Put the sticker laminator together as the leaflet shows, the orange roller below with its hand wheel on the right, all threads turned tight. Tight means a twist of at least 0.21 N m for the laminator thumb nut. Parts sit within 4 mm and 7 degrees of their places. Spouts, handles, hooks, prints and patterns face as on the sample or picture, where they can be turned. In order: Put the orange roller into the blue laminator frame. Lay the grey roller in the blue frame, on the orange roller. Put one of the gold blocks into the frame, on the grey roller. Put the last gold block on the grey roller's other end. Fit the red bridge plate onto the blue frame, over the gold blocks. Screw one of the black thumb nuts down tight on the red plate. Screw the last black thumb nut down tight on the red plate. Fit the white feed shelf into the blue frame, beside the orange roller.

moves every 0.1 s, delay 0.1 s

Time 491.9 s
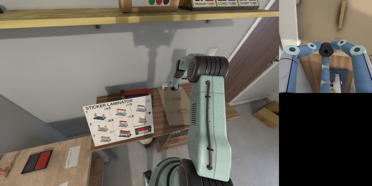C546 R573646416502599510464510407024t500481645i518510646m482510645e560548331

R458472523502490499500
R454474516501490500500
R450476507499490501500
R450479498497491501500
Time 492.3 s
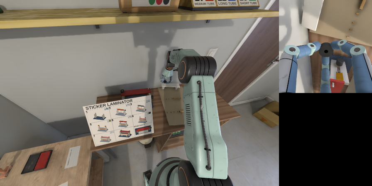C546 R553634423500599511479511403024t500481645i518510646m482510645e551549332

R450483489496491500500
R451487482495492500500
R451493474494492500500
R456500470494493500500
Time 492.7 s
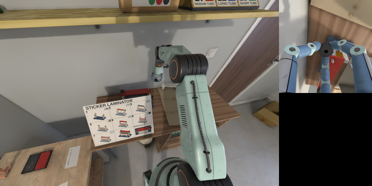C546 R531629415500600504492504400024t500481645i518510646m482510645e542545328

R466508472495495500500
R476514477496497500500
R487516486
R495513494
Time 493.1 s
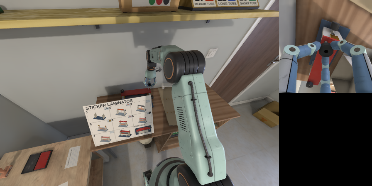C546 R520634405500600499497499400024t500481645i518510646m482510645e536541325

R500508499
hold
hold
hold
R499502501
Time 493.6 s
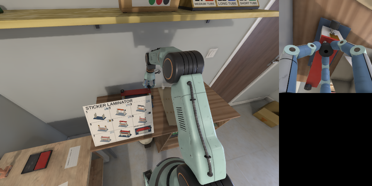C546 R520636405500600499497499400024t500481645i518510646m482510645e536542325

R499504502
R500506502
R500505501t500514493i479490488
R500504500
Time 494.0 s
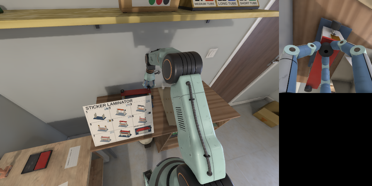C546 R520638406500600499497499400024t500481645i518510646m482510645e536543326

R500504500
hold
hold
hold
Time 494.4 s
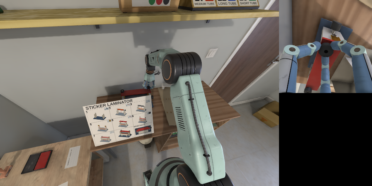C546 R520639406500600499497499400024t500481645i517510646m482510645e536544327

R500502500
R500505500500503500500
R500504500500523500500
R501501500500544500500
R501501500500554500500
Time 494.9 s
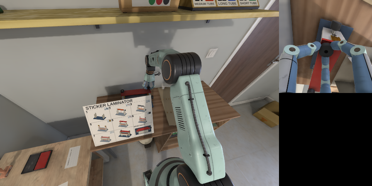C546 R520640406500600499473499404024t500481645i518510646m482510645e536544327

R500501499500555500500
R500501499501556500500
R500501499501556500500
R500501499500555500500
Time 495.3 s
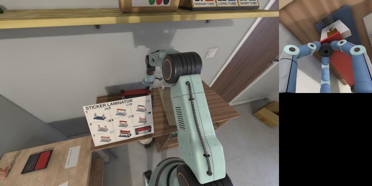C546 R520640405500600500411500455024t500481645i518510645m482510645e536543326

R500501500500556500500
R500501500500555500500
R500501499500555500500
R500501500500556500500
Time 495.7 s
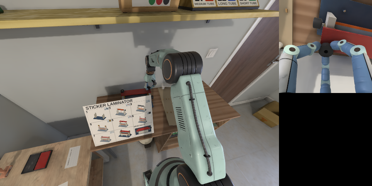C546 R520640405500600500407500536024t500481645i518510645m482511645e536543326

R500501500500555500500
R500501500500554500500
R499501500500556500500
R499501500500555500500
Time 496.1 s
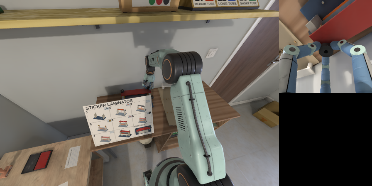C546 R520640405501600499465501594024t500481645i518510645m482511645e536543326

R500501500501554500500
R500501500501556500500
R500501500500556500500
R500501500500556500500
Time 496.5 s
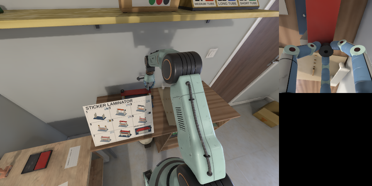C546 R519640405501600500545500589024t500481645i518510645m482511645e536543326

R500501500500556500500
R500501500500555500500
R500501501500556500500t500514494i479492489
R500501501501556500500
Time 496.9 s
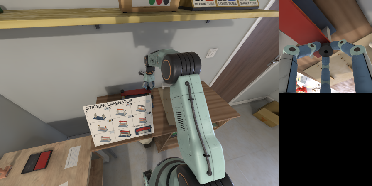C546 R519640405501600499597500525024t500481645i518509645m482511645e536544327

R500501500501555500500
R500501500500556500500
R500501500500554500500
R501501500500555500500
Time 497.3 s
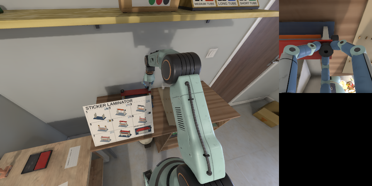C546 R519640405500600499583499445024t500481645i518510645m482510645e536544327

R501501500500551500500
R500501500500532500500
hold
hold
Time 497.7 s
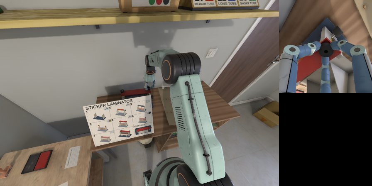C546 R519640406500600499538499408024t500481645i517510645m482510645e536544327

hold
Rt500507497i489495495m510494495
Rt500499500i499500500m501500500
Rt500498500i502501500m498501500
Rt500496500i503502500m497502500
Rm497502500
hold
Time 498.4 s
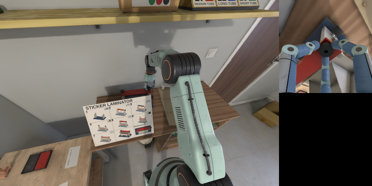C546 R519640406500600499538499408032t500476646i521512646m479512646e536544327

Rt500498500i502501500
Rt500498500i502501500m499501500
R500500500500488500500t500498501i502501501
R500500500500465500500t500498501i502501501m499501501
R500499499500450500500
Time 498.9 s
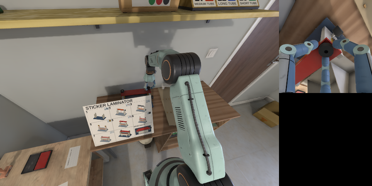C546 R519640406500600499551499414036t500474646i523513646m477513646e536544327

R500499499500445500500
R501499499500445500500
R501499500500444500500
R500499500500445500500
